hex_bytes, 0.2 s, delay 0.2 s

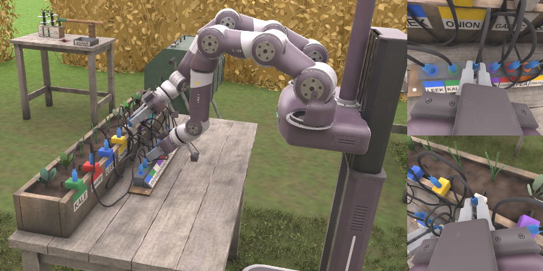R -228 560 1421, -72 60 -34, -42 0 91, 12. L -146 642 1307, -68 67 29, 39 0 92, 12. Base. Camera 716, 2 39 92, 100 -5 0

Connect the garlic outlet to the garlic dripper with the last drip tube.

8498037E68018297EFED57E27FD818800800800EDC800800800
